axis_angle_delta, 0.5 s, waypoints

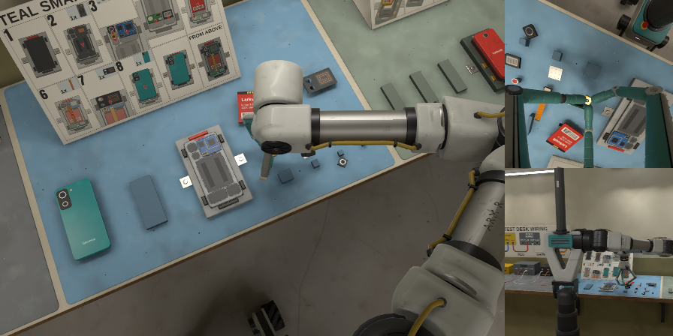R 461 -275 14, 1 1 -100, 15 99 1, 10, tips 0 -12 166, 10 6 167, -10 5 167. Base. Camera 115 -80 993, 33 -14 -93, -42 -91 -1

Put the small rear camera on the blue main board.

position: 5.8 11.9 0.0; rotation: 0.11 -0.12 0.99 6.0; gripper: 0.0; thumb: 0.0 0.1 0.0; index: -0.3 -0.1 -0.2; middle: 0.3 -0.1 -0.1
base: 0.0 0.0 0.0
